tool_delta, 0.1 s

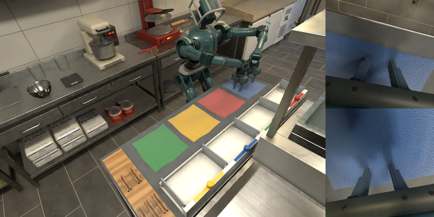R 509 861 1170, -1 100 -1, 64 0 -77, 41. L 646 862 1278, 0 100 -1, 64 0 -77, 40. Base. Camera 876, -6 65 75, 100 9 0

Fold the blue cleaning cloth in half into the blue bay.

R501500505 L500500504500500500500 B500500500
